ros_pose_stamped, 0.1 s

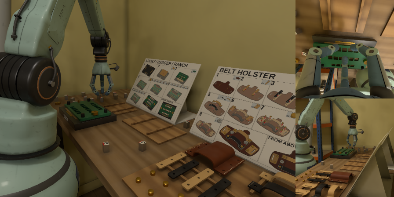R 302 320 110, 0 0 -100, -42 -91 1, 34, tips 0 -25 146, 21 13 147, -21 12 146. Base. Camera -66 -531 337, 59 76 -27, 80 -60 3
pose: {position: {x: 0.3017, y: 0.3200, z: 0.1100}, orientation: {x: 0.977, y: -0.213, z: -0.002, w: 0.002}}
gripper: {position: 0.0337}
thumb: {thumb_x: 0.0000, thumb_y: -0.0252, thumb_z: 0.1463}
index: {index_x: 0.0212, index_y: 0.0125, index_z: 0.1469}
middle: {middle_x: -0.0215, middle_y: 0.0120, middle_z: 0.1462}
base: {forward: 0.0000, left: 0.0000, turn_left: 0.000}

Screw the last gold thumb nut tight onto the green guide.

pose: {position: {x: 0.3005, y: 0.3208, z: 0.1100}, orientation: {x: 0.978, y: -0.209, z: -0.002, w: 0.002}}
gripper: {position: 0.0359}
thumb: {thumb_x: 0.0000, thumb_y: -0.0262, thumb_z: 0.1463}
index: {index_x: 0.0232, index_y: 0.0135, index_z: 0.1459}
middle: {middle_x: -0.0235, middle_y: 0.0131, middle_z: 0.1462}
base: {forward: 0.0000, left: -0.0001, turn_left: 0.000}
